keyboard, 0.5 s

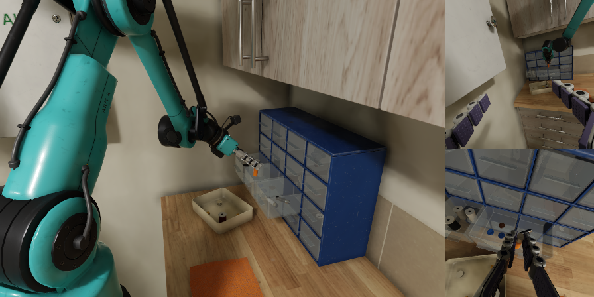R 93 376 811, 71 66 23, 31 0 -95, 12. L -600 244 658, 82 7 57, 57 -2 -82, 116. Camera 625, -1 37 93, 100 3 0

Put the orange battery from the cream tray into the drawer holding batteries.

R> d61 f40 s28 e3 j1 x12 L> d1 w1
